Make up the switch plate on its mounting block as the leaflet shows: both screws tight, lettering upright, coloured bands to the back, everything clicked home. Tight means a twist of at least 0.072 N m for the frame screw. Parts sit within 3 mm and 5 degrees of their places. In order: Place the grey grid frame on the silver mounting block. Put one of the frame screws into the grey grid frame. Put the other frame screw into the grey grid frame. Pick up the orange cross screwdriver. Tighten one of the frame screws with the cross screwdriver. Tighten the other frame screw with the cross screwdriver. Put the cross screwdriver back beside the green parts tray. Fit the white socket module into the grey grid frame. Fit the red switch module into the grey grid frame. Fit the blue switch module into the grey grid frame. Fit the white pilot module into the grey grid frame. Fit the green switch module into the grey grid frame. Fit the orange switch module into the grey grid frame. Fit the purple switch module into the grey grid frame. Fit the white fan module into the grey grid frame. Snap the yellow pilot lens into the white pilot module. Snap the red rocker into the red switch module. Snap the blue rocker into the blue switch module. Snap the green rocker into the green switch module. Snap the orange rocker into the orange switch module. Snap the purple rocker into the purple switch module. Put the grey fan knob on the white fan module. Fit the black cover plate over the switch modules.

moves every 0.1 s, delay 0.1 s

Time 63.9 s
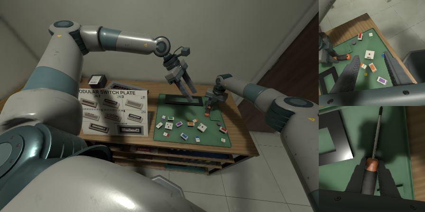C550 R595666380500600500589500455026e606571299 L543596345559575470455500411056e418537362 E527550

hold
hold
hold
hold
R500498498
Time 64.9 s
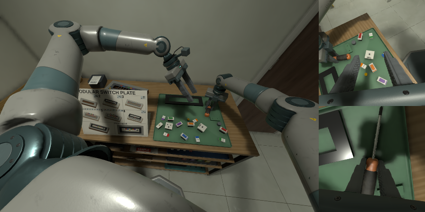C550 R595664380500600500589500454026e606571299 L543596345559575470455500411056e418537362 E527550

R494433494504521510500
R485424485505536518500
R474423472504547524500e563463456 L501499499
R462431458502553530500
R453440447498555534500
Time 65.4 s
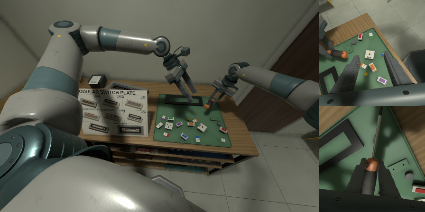C550 R590640376484598509565517426026e622558291 L543596346559575470455500411056e418538362 E527550

R446452438494555537500 L500499499
R443461433490554539500e553504435
R442468431487551540500e547509434 L500499500
R444474432484547540500e538513440
R452479441485538535500e529515449
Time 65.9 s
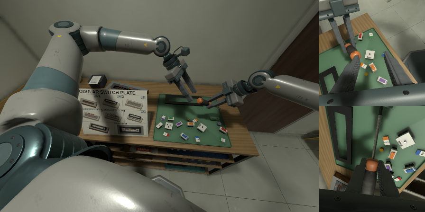C550 R568622351449582527481520404026e648555262 L543596346559575470455500411056e418538362 E527550

R462485453487528528500e520512462
R475490471492516519500 L499499500
R486495484495508510500
hold
hold
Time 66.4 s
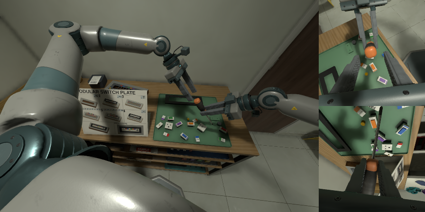C550 R558618339437571532455500411026e653557252 L543596347559575470455500411056e418538362 E527550

hold
hold
L500499498
hold
R500500500
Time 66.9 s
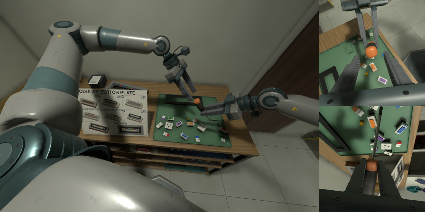C550 R558618339437571532455500411026e653557252 L543596347559575470455500411056e418538362 E527550

hold
R499500500
hold
hold
L505505496
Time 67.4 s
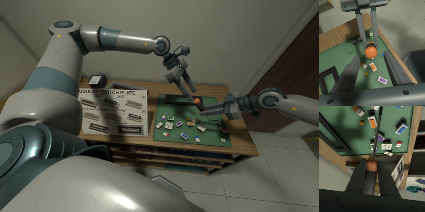C550 R558618339437571532455500411026e653557253 L543596347559575470455500411056e418538362 E527550

L511512494
L519520490
L523526488500500499500
L526530486
L526531486
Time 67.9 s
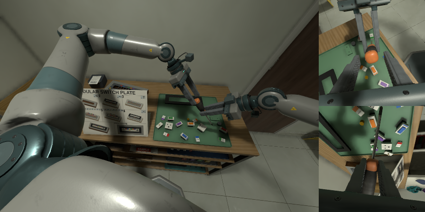C550 R558618339437571532455500411026e653557253 L548602344559575470455500411056e423540364 E527550

L524528487e529511507
L520524488e526508505
L514517491
L509511494
hold
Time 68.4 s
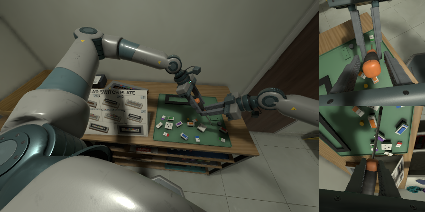C550 R558618339437571532455500411026e653557253 L556612340560574470455500411056e433543366 E527550

L501501498
hold
hold
hold
L500499499500500500460
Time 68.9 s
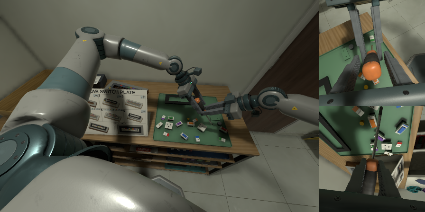C550 R558618339437571532455500411026e653557253 L557612340560574470455500411056e434543366 E527550

L500499499500500500460
L500499499500500500460
L500499499500500500490
L499499499500500500490
L499499499500499500490
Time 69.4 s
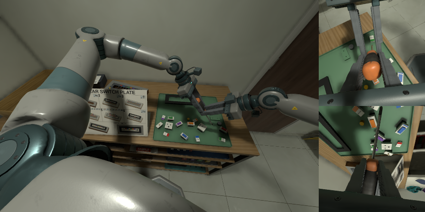C550 R558618339437571532455500411026e653557253 L557612340560574470455500411033e434543366 E527550

hold
hold
L500499499500500500500
hold
hold
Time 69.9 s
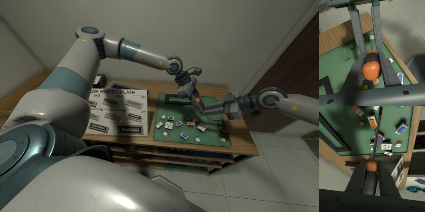C550 R558618339437571531455500411026e653557253 L557612340560574470455500411033e434543366 E527550

hold
hold
hold
hold
Le499512501
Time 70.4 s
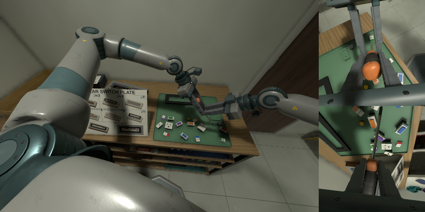C550 R558618339437571531455500411026e653557253 L557612340560574470455500411033e434543366 E527550

Le497524501
Re499500502 Le496532500
Le498538499
Le497538499
Le498536498
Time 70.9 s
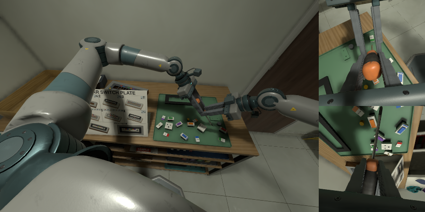C550 R558619339437571531455500411026e653557253 L557614340560574470455500411033e433552366 E527550

hold
hold
hold
hold
hold
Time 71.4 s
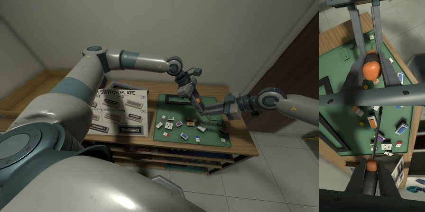C550 R558618339437571531455500411026e653557253 L557613340560574470455500411033e432560366 E527550

R499499499501500500520
hold
hold
hold
R502497498
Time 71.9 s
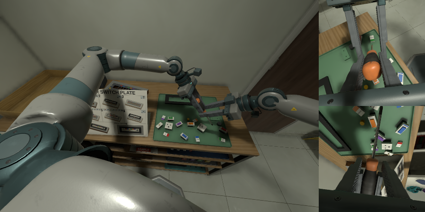C550 R558618339437571532455501411046e653557253 L557613340560574470455500411033e432560366 E527550

R508491495
R517481490499500499500
R530469482498500497500
R542461474497500494500 L499495498
R552460465495500491500 L499486498500499500500
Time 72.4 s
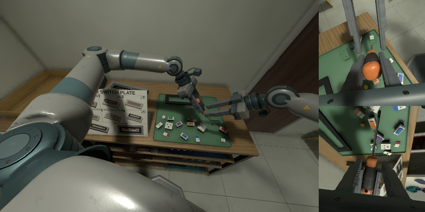C550 R565611335439573531455500411046e656553245 L557613340560574470455500411033e432560366 E527550

R558465456494500488500e514467454 L493476502497495503500
R562474449493500486500 L478471512490485509500
R564481445492500485500 L459473524482473515500
R562487444492500485500 L442482534475462521500
R556490448492500486500 L431490540472455524500
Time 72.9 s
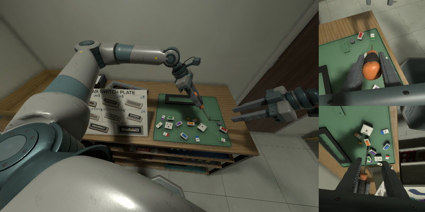C550 R586601319451583526455501411046e661543230 L550604344557577472472486405033e428554366 E527550

R545492457493500488500e504488464 L425497544471450525500e447480485
R533495468 L423500545471448525500e449482482
R520497481497499495500 L423501546472446525500e452483481
L422501546473446525500e458483481
L423501546475445524500
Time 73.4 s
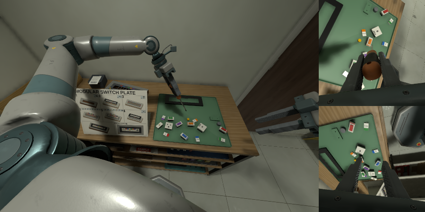C550 R602599306461590520455500411046e663540215 L522604361549584476544453423033e408548360 E527550

L422500546476444524500
L423500545478443523500
L422500545479442522500
L423500545480441522500
L422500545482440521500e480491486
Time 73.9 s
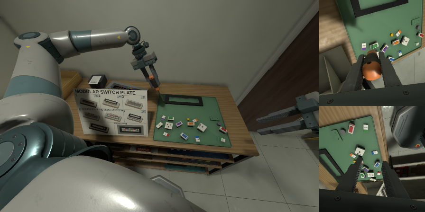C550 R602599305462590519455500411046e663539215 L493604379538590481591460493033e393543351 E527550

L423500545483440520500e482492487
L423500546485439520500e486491489
L423500546486439519500
L423500546488438518500
R500499499 L423500546489438517500
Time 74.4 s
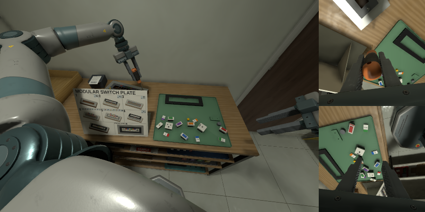C550 R602599305462590519455500411046e663540215 L463605397527595486571490570033e385540346 E527550

L423500545491437517500
L422500546492437516500
L423499546494436516500e506493504
L423499546495436515500e509493505
L423499546497436514500e513494509
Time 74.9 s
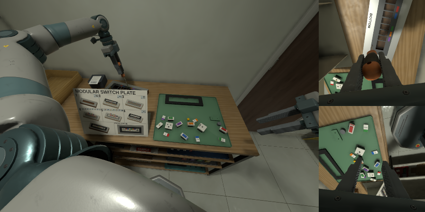C550 R603599306462590519455500411046e663539215 L430605416515599492486510598033e384539344 E527550

L423500546499436513500e518495514
L425505545500437512500
L430514542501440511500
L442524535502448510500
L461530523502464508500
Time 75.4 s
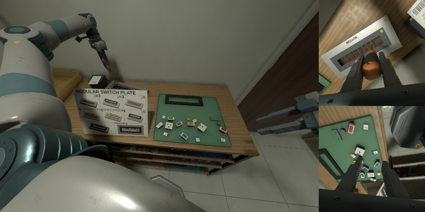C550 R603599306462590519455500411046e663539215 L405608432505600497421506562033e389538348 E527550

L480529512502479505500
L493520504
hold
hold
hold
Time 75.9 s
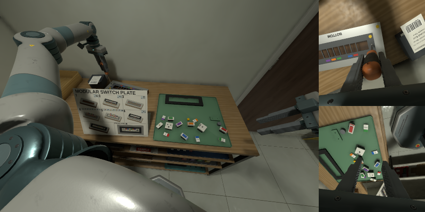C550 R602599305462590519455500411046e663539214 L397617436500600500408501540033e393542351 E527550

hold
hold
hold
hold
L500497498
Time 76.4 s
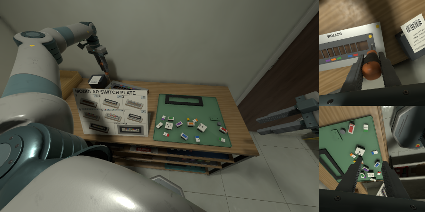C550 R603599305462590519455500411046e663539214 L397617436500600500408501540033e393542351 E527550

hold
hold
hold
L501502498
L502505498
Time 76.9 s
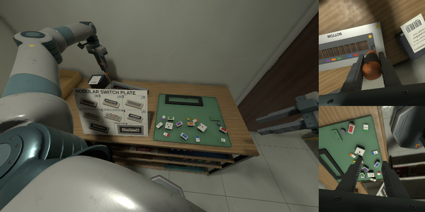C550 R602599305462590519455500411046e663539215 L397617436500600500408500540033e393542351 E527550

L502508498
L502508498
L501507498
L501504498501504500500
L501504498500524500500
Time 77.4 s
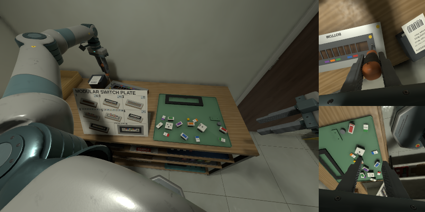C550 R602599306462590519455500411046e663540215 L398619436500600500408500540033e393543352 E527550

L500504499500547500500
L500504499500566500500
L500504499500575499500
L500504499500579499500
L500504499499580499500e504503502
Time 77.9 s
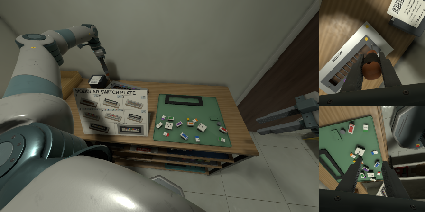C550 R603599306462590519455500411046e663540215 L398620437499600500453499588033e393544352 E527550

L500504499499581499500e505501503
L501504499499581499500e505501503
L501504499499581499500
L501504499500581499500
L500504499499581499500
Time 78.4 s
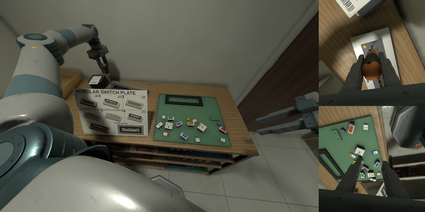C550 R603599306462590519455500411046e663540215 L398620437499600500564501577033e393545352 E527550

L500504498499581498500
L501504498499580498500
L501504498499580499500
L501504498499581499500
L501504498499581499500
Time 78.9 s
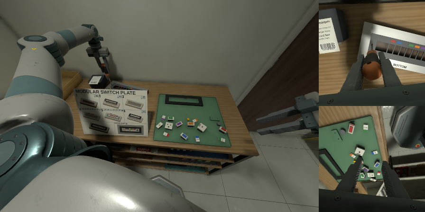C550 R603599306462590519455500411046e663540215 L398620437499600500600501492033e393546352 E527550

L500504498499581499500
L500504498499581499500
L500504498499581499500e503501501
L500504498499581499500
L500504498499581499500
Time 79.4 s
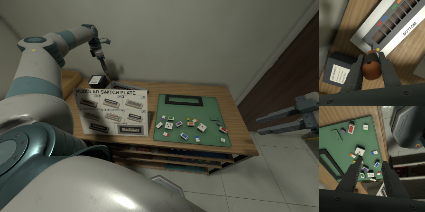C550 R603599306462590519455500411046e663540215 L398620437499600501541501409033e392547352 E527550

L500504498499581499500
L500504498499578500500
L500500498499559500500
L500496498500533499500
L500494498500495499500
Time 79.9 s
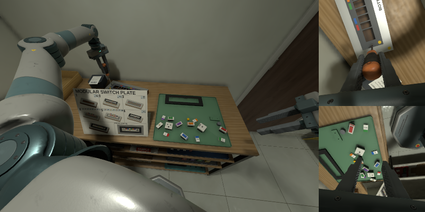C550 R603599306462590519455500411046e663540215 L398620437499600500448500415033e392547352 E527550

L500494498500462499500
L500494498500438500500
L501496498500426500500
L501497499500422500500e505498502
L501499499500421500500
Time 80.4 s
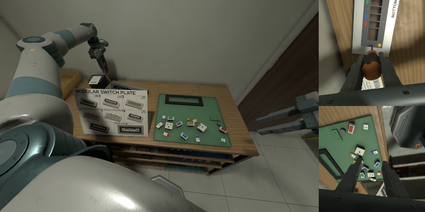C550 R602599305462590519455500411046e663539215 L398618436500600500502500400033e392546351 E527550

L500499499500420500500
L500499498500420500500
L500498498500420500500
L500498498500420500500e504496502
L500498498500420501500
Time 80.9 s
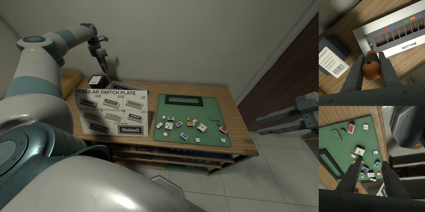C550 R602599305462590519455500411046e663540215 L398619436501600500588499453033e392546351 E527550

L500498499500420501500
L500498499500420501500
L500498498500420500500
L500498498501420500500
L500498498501420500500
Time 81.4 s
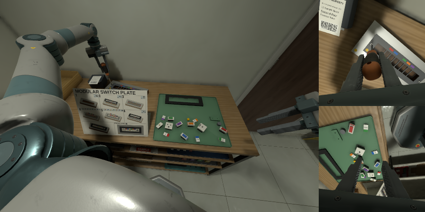C550 R602599305462590519455500411046e663539214 L398619436500600500584500555033e393545351 E527550

L501498498500420500500
L501499498500420500500
L501499498500420500500e505498503
L501499498500420500500
L500498498500420500500
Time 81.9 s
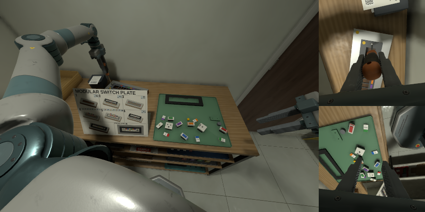C550 R603599305462590519455500411046e663540215 L398619436500600500492500600033e392544351 E527550

L500498497500420500500
L500498498500421500500
L501502498500439500500
L501506498500462500500
L501507498
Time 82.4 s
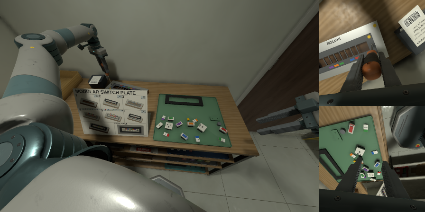C550 R602599305462590519455500411046e663540215 L398619436500600500413500549033e392544351 E527550

hold
hold
hold
hold
L500503499500524499500
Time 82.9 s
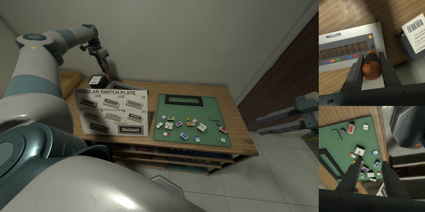C550 R603599306462590519455500411046e663540215 L398620437499600500408499540033e393544352 E527550

L499502499500548499500e503501503
L499502499500568499500
L500502499500577499500
L500502499500580499500
L500502499500581499500
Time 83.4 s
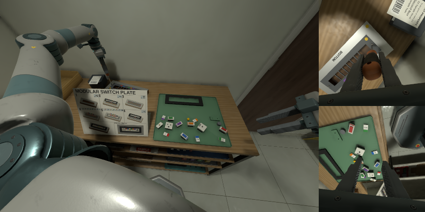C550 R603599306462590519455500411046e663539215 L398619437499600500453500588033e393544352 E527550

L501502499500581499500
L501502499500581499500
L501502499500582499500
L501502498500582499500e501502501
L501502498500582499500
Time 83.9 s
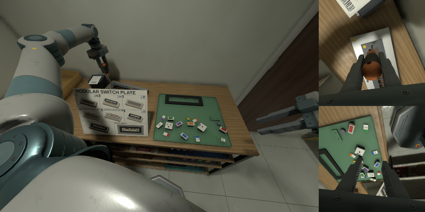C550 R603599306462590519455500411046e663539215 L398619437499600500555501584033e393545352 E527550

L501502498500581499500
L501502498500581499500
L501502499499581499500
L501501498499582499500
L501501498499582499500
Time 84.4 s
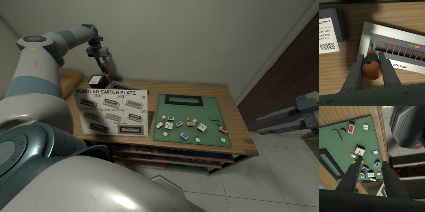C550 R603599306462590519455500411046e663540215 L398620437499600500598501482033e393546351 E527550

L501501498500582499500e502502502
L501501498499581499500
L501501498499581499500
L501502498499581499500
L500502498499581499500
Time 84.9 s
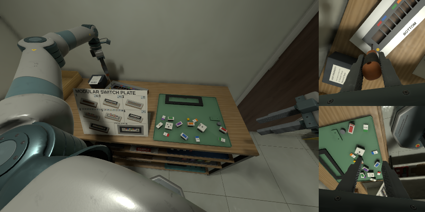C550 R603599306462590519455500411046e663540215 L398620437499600500541500409033e393546351 E527550

L500502497500581499500
L500501497500579499500
L500497497500560499500e501498500
L500493498499534499500
L500491499499495500500
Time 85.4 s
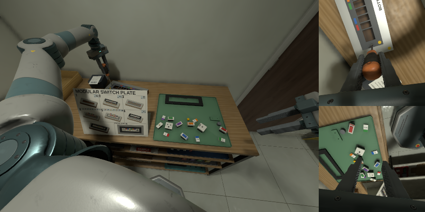C550 R603599306462590519455500411046e663540215 L398620436500600500448500415033e392547351 E527550

L501492498500461500500
L501494498500438501500
L501496498500427500500
L500498498500422500500
L500499499500421500500
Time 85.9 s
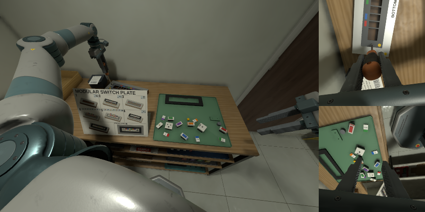C550 R602599305462590519455500411046e663539215 L398618436500600500502500400033e392546351 E527550

L500499499500420500500
L501498499501420500500e503496503
L501498498501420500500
L500498498501420501500
L500498498500420500500
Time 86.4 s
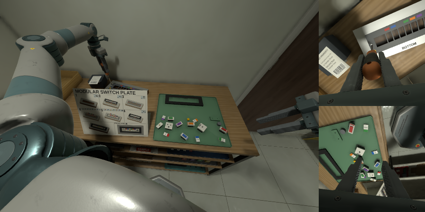C550 R602599305462590519455500411046e663539214 L398618436500600500588500453033e393545351 E527550

L500498499500420500500
L500498499500420500500
L500498498500420500500
L500498498500420500500
L500498498500420500500
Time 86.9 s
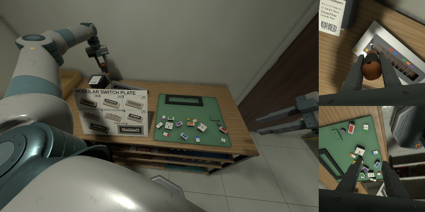C550 R602599305462590519455500411046e663539214 L398618436500600500584500555033e393545351 E527550

L500498498500420500500e505496503
L501499498500420500500
L501498498500420501500
L501499497500420500500
L500498498500420500500
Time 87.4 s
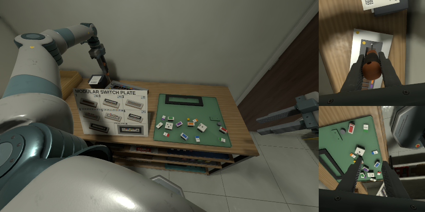C550 R602599305462590519455500411046e663539215 L398618436500600500482500598033e393544351 E527550

L500498498500420500500
L500498498500421500500
L501502498500439500500
L501506498500462500500
L501507498
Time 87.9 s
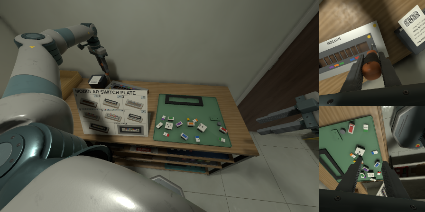C550 R602599305462590519455500411046e663539215 L398619436500600500413500549033e393544351 E527550

L500504498
hold
hold
hold
L500501498500524499500
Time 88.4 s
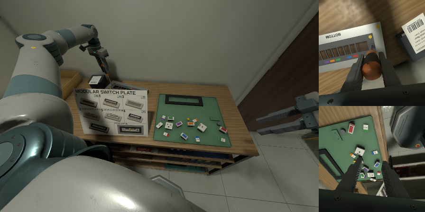C550 R603599306462590519455500411046e663540215 L398620436500600500408500540033e393544351 E527550

L500502499500547499500
L500502499500568500500
L501502499500576500500e504501502
L501502499500580500500
L501502499500581499500
